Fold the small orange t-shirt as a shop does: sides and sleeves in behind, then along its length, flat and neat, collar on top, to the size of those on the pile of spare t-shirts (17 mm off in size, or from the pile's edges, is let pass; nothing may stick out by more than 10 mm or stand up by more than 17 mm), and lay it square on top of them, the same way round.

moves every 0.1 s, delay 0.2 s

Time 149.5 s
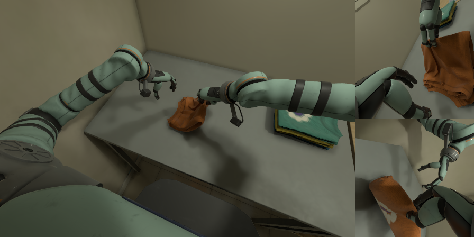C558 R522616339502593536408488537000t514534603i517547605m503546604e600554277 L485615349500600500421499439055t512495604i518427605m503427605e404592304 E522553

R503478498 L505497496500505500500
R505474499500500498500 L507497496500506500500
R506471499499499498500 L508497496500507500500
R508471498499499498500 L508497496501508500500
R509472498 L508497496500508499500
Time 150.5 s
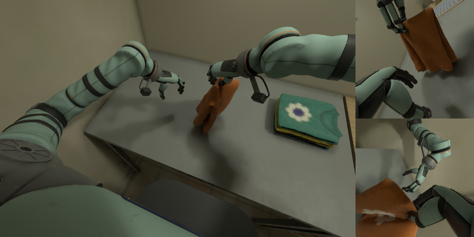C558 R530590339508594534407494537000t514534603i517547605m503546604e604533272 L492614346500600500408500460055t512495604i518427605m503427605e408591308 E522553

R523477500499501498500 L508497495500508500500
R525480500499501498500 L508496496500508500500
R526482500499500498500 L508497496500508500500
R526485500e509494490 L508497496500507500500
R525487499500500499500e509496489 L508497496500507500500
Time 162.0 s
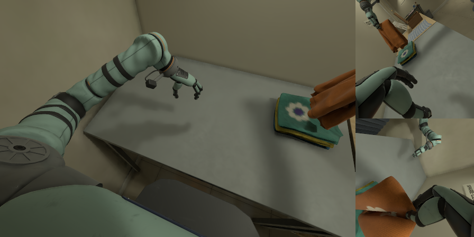C558 R625571330521593529408509537000t515534603i517547606m505545605e627533240 L504611341500600500400500503055t512495604i518427605m503427605e419590315 E522553

R519500493499500497500
R518501493
R518501493499500498500
R517501493499500498500
R517501492499500497500
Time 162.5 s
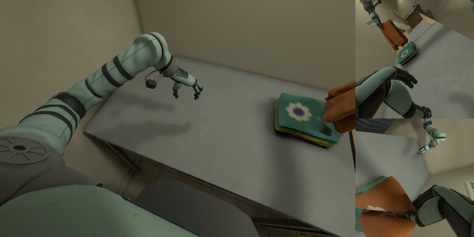C558 R636573327524593527408513537000t515534603i517547606m505545605e627534240 L504611341500600500400500503055t512495604i518427605m503427605e419590315 E522553

R518503492499501496500
R518505492499501496500
R519507491498500496500
R519508491498500495500
R517510492498500495500
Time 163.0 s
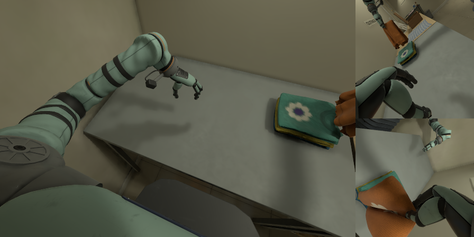C558 R647576323529592525409519537000t515534604i517546606m505545605e627536240 L504611341500600500400500503055t512495604i518427605m503427605e419590315 E522553

R514512493498500495500
R509513495498500495500
R504513497499500495500m499489494
R498515499499500495500
R493517501498500495500
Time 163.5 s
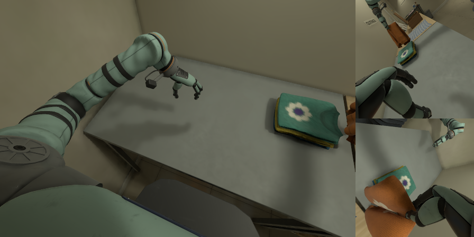C558 R655583320537590522411528536000t515534604i517546606m506545605e628539239 L504611341500600500400500503055t512495604i518427605m503427605e418590315 E522553

R489517503498500495500
R487516503498500496500
R486513504498500496500
R485511505499500496500
R483509506499500496500i498475486
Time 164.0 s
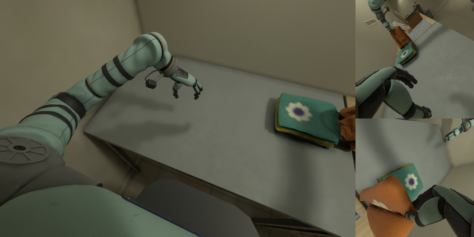C558 R650593322545587519414537535000t516533604i517546605m507545605e628541239 L504611341500600500400500503055t512495604i518427605m503427605e418590315 E522553

R483508505498500496500
R484505505
R486503504500500498500
R490501503500500498500
R493500501
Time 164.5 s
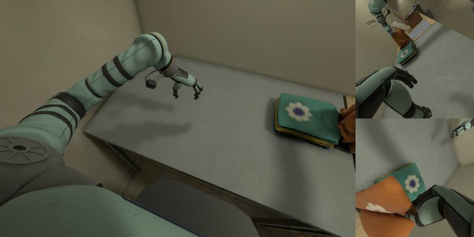C558 R642598325550585517416543534000t516533604i518546606m507545605e628542241 L504611341500600500400500503055t512495604i518427605m503427605e419590315 E522553

R496499500
hold
hold
hold
hold
